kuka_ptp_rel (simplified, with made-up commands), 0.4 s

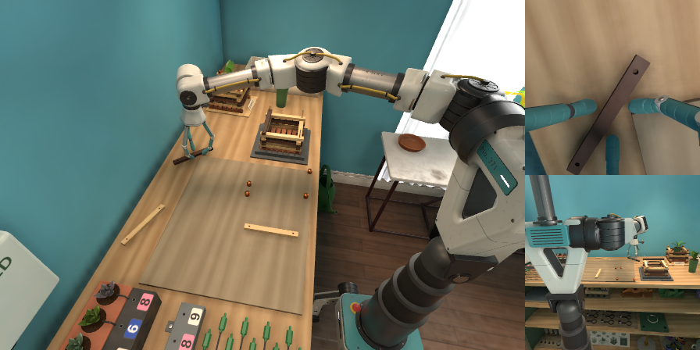R joints 92 28 -107 43 101 -75 -117, 772 -372 19, 7 0 -100, -66 75 -5, 39, tips 0 -26 199, 22 13 199, -22 13 199. Torso joints 357. Base. Camera 461 407 721, 5 -70 -71, -99 -10 3

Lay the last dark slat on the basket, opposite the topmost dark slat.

PTP_REL {A1 -0.32, A2 -0.29, A3 0.16, A4 -0.58, A5 -0.06, A6 0.08, A7 -0.24}
GRIP(38.5)
SET_thumb({thumb_x 0.0, thumb_y 1.3, thumb_z 0.2})
SET_index({index_x -1.3, index_y -0.6, index_z -0.3})
SET_middle({middle_x 1.3, middle_y -0.5, middle_z -0.3})
